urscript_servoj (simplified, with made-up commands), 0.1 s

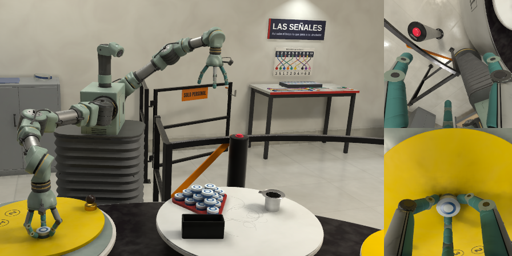R joints 81 127 -101 68 -104 90 -75, -46 -779 121, 0 0 -100, -98 21 0, 40, tips 0 -27 146, 24 14 146, -25 14 146. L joints 131 4 -118 39 -100 139 -112, 559 102 500, 0 0 -100, 0 -100 0, 142, tips 0 82 147, 71 -41 147, -71 -41 147. Torso joints 335. Base. Camera 394 -2067 837, 3 97 -26, 100 -2 4
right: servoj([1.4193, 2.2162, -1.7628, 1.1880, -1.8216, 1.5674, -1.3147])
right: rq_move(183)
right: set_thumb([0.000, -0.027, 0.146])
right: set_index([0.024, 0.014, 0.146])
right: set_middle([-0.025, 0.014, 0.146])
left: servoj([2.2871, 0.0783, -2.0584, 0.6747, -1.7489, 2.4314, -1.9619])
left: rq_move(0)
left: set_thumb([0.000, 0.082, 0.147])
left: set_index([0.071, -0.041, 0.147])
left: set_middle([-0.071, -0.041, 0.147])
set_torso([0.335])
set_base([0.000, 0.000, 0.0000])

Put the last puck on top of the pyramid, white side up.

right: servoj([1.3543, 2.2295, -1.6889, 1.2105, -1.8151, 1.6094, -1.3207])
right: rq_move(210)
right: set_thumb([0.000, -0.017, 0.142])
right: set_index([0.011, 0.007, 0.141])
right: set_middle([-0.011, 0.007, 0.141])
left: servoj([2.2871, 0.0794, -2.0580, 0.6755, -1.7488, 2.4308, -1.9615])
set_base([0.000, 0.000, -0.0003])
